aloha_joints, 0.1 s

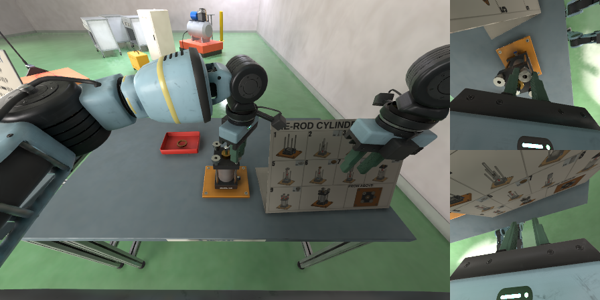R joints 123 65 -80 120 101 -102 -119, 417 -309 220, 1 1 -100, -9 -100 -1, 30. L joints 123 6 -87 83 97 -95 133, 487 -34 189, 0 0 -100, -83 56 0, 25. Torso joints 415. Base. Head 0 45. Camera 191 1 504, 71 0 -71, 0 -100 0
[2.145, 0.107, -1.520, 1.453, 1.686, -1.650, 2.327, 0.22, 2.155, 1.139, -1.399, 2.092, 1.767, -1.788, -2.073, 0.27, 0.415, 0.000, 0.000, 0.000, 0.005, 0.786]

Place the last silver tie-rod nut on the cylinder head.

[2.137, 0.108, -1.525, 1.457, 1.681, -1.642, 2.449, 0.17, 2.155, 1.139, -1.399, 2.092, 1.767, -1.788, -2.073, 0.27, 0.415, 0.000, 0.000, 0.000, 0.005, 0.786]
